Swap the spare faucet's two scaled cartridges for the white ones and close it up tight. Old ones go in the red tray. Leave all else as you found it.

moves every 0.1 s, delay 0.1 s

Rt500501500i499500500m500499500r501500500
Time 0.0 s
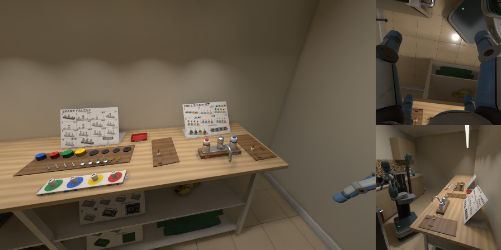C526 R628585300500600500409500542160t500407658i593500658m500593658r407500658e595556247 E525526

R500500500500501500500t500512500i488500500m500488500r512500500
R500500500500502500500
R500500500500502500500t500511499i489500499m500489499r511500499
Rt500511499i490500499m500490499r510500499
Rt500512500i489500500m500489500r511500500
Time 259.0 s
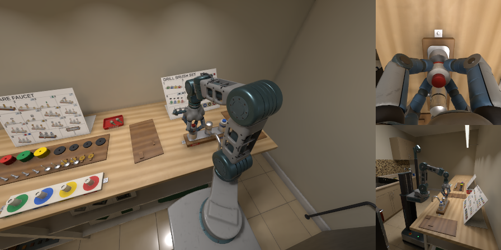C547 R507639375500600500547500588034t500474656i526500657m500527657r474500657e539548315 E484547

R501512500
R501508500
R500504500
hold
R500501500
hold
Rt500516492i471501484m500472485r529501484
R500501500500501500500t500506498i490500496m500490496r510500496
R500501500500503500500t500499500i501500500m500501500r499500500
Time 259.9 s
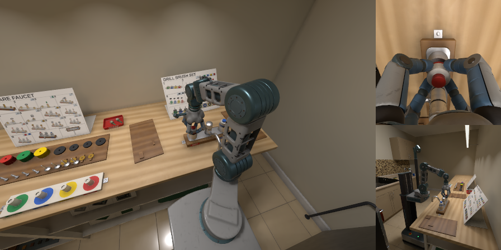C547 R507642375500600500547500588034t500474656i526500657m500527657r473500657e539548317 E484547

R500501500499504500500t500497500i503500500m500503500r497500500
R500501500499504500500t500495500i505500500m500505500r495500500
R500497500500502500500t500482500i518500499m500518500r482500499
R500491499t500474501i527500500m500525501r474500500
R500479499500497500500t500480501i521500500m500520500r479500500
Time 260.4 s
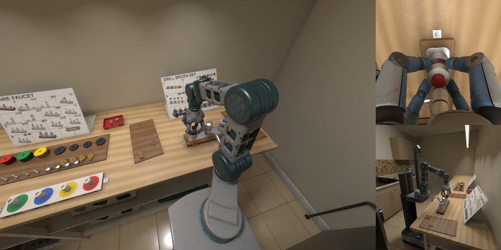C547 R507642375500600500552500586050t500466657i534500657m500534657r466500657e539548316 E484547

R500468500500495500500m500511500
R501459498500496500500r496500500
R502455494e509499488
R504456486
R507461477
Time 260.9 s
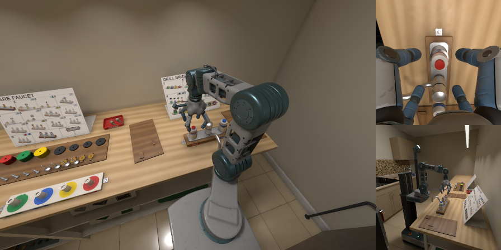C547 R508625374500600501547500588089t500446658i554500657m500554657r446500657e542548311 E484547

R509471467
R511482461
R512494463
R509501471
R505503484
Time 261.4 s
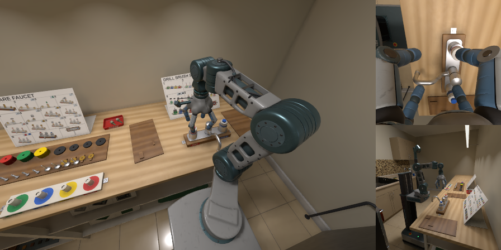C547 R513612358499600501547499588089t500446658i554500657m500554657r446500657e551550296 E484547

R502501494
R500500499
hold
hold
hold
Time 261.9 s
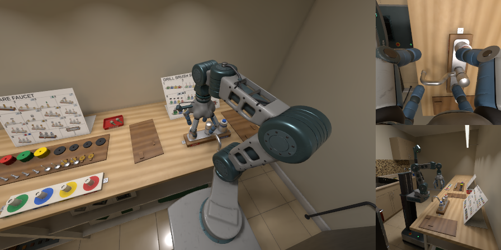C547 R514613354500600500547500588089t500446658i554500657m500554657r446500657e554551293 E484547

hold
hold
hold
hold
hold
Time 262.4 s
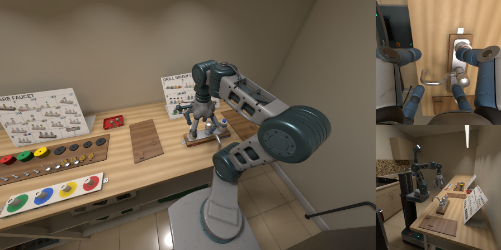C547 R514613354500600500547500588089t500446658i554500657m500554657r446500657e554551293 E484547

hold
hold
hold
hold
hold
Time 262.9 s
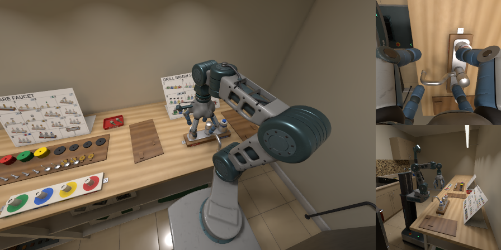C547 R514613354500600500547500588089t500446658i554500657m500554657r446500657e554551293 E484547

done
